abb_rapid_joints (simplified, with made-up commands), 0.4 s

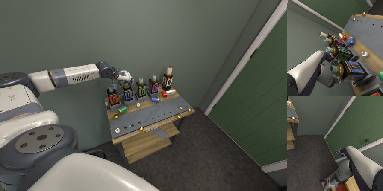R joints -2 142 -33 122 -31 7 162, 427 -456 270, 0 0 -100, 100 0 0, 96, tips 15 -12 123, 21 106 124, 4 106 125, -13 107 122, -28 104 102. L joints 65 86 -74 105 75 -37 -17, 548 456 190, 27 28 -92, -81 58 -7, 39, tips 15 -17 124, 24 -74 125, 6 -70 125, -10 -42 57, -22 -41 51. Torso joints 728. Base. Head 32 44. Camera 120 44 643, 61 38 -69, 53 -85 0
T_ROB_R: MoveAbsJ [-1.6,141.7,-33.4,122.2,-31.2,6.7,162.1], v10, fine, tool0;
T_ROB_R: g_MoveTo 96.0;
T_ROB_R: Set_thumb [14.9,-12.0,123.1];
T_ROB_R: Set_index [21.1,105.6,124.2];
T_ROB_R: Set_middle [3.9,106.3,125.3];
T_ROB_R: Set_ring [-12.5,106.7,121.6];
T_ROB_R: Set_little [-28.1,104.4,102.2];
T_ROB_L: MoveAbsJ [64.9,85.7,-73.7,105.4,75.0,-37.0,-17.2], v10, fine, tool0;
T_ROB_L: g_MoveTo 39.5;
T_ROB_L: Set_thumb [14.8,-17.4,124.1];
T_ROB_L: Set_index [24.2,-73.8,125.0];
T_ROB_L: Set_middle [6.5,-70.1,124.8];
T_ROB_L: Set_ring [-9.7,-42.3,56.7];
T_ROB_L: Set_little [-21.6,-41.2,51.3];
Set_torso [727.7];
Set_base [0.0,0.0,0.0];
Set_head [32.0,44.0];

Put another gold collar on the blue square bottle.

T_ROB_L: MoveAbsJ [64.3,85.6,-74.0,105.2,74.4,-36.2,-16.9], v20, fine, tool0;
T_ROB_L: g_MoveTo 24.3;
T_ROB_L: Set_thumb [15.6,-25.7,122.9];
T_ROB_L: Set_index [23.6,-68.7,124.1];
T_ROB_L: Set_middle [6.5,-67.1,123.8];
T_ROB_L: Set_ring [-9.8,-42.5,56.7];
T_ROB_L: Set_little [-21.0,-40.4,52.0];
